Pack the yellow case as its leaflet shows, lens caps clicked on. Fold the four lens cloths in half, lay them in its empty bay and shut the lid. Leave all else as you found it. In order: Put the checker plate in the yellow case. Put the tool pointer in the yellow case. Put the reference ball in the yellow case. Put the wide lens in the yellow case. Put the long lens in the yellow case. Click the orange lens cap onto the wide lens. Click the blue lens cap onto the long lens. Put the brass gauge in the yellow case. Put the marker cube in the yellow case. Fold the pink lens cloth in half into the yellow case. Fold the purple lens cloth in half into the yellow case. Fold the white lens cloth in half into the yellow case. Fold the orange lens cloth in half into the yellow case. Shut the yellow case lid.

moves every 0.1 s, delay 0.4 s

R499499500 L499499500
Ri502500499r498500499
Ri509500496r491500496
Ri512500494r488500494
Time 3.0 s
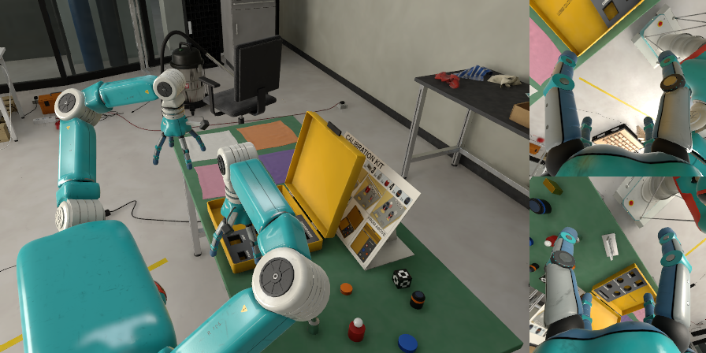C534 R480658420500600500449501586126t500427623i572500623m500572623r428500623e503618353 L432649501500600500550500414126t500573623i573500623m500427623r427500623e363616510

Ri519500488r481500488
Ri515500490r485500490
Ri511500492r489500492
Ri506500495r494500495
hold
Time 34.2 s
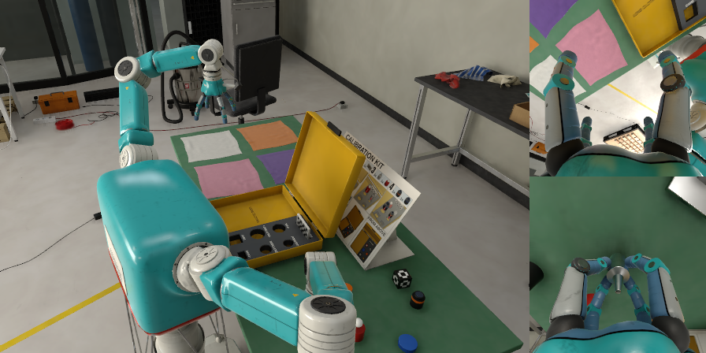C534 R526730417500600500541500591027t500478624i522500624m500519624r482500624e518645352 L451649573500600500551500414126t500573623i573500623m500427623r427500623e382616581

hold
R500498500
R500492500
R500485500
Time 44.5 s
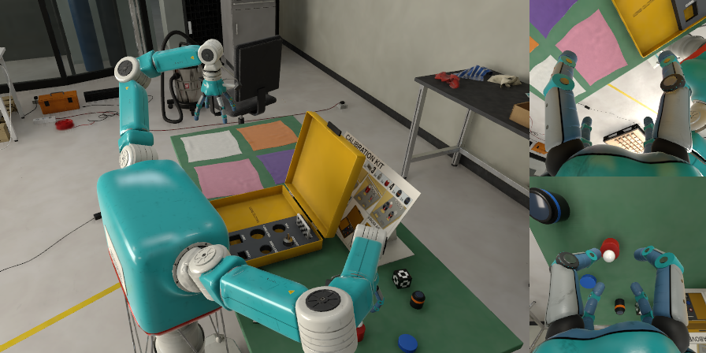C534 R552710415500600500541500591063t500461624i538500623m500538624r462500624e518642353 L451649573500600500551500414126t500573623i573500623m500427623r427500623e382616581

R500499500
hold
hold
R499502500
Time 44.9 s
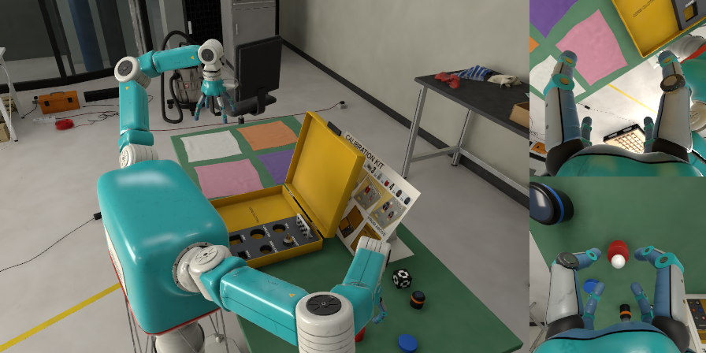C534 R554715413500600500541500591063t500461624i538500623m500538624r462500624e518644352 L451649573500600500551500414126t500573623i573500623m500427623r427500623e382616581

R499506500
R499510500
R500513500t500502499i498500499m500498499r503500499
R500517500i499500500m500499500r501500500e504500504
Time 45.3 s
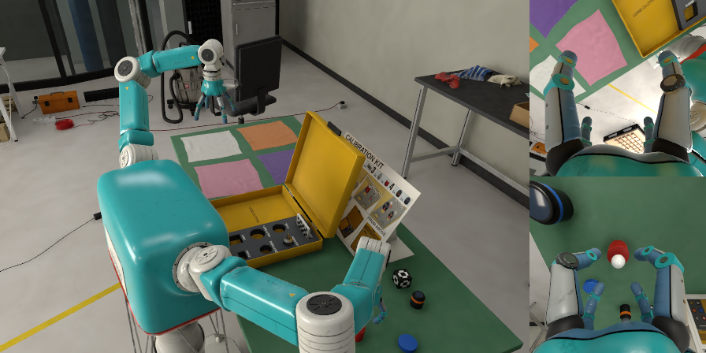C534 R554715413500600500541500591063t500461624i538500623m500538624r462500624e518644352 L451649573500600500551500414126t500573623i573500623m500427623r427500623e382616581

R499520499t500503500i497500500m500497500r503500500e505500506
R499518500t500504499i495500499m500494499r505500499
R499515500t500503500i497500500m500497500r503500500
R500511499t500503499i496500499m500495499r505500499
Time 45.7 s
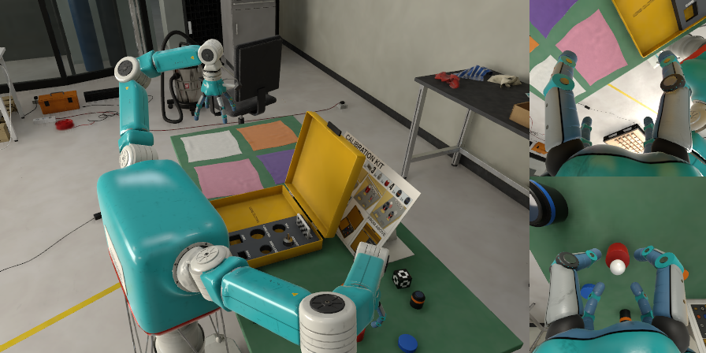C534 R554721413500600500541500591062t500462623i537500623m500537623r463500623e519645353 L451649573500600500551500414126t500573623i573500623m500427623r427500623e382616581

R500507499t500506499i491500498m500491498r510500498
R500503500t500500501i500500501m500501500r499500500
R499500500t500498501r497500501
hold
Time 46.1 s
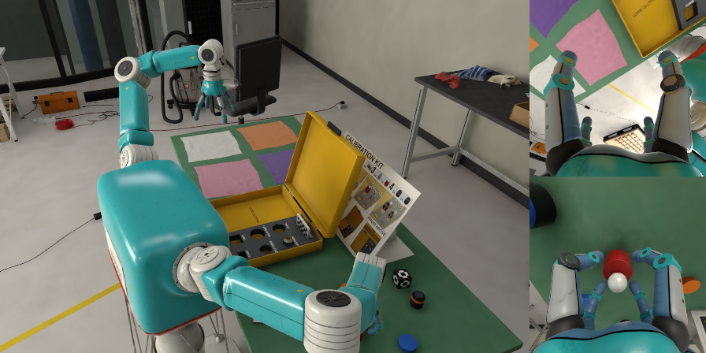C534 R554729413500600500541500591054t500466623i534500623m500533623r466500623e521645355 L451649573500600500551500414126t500573623i573500623m500427623r427500623e382616581

Ri502500500
Rt500504500i495500500m500496500r504500500
Rt500505500r505500500
Rt500505500i495500500r505500500
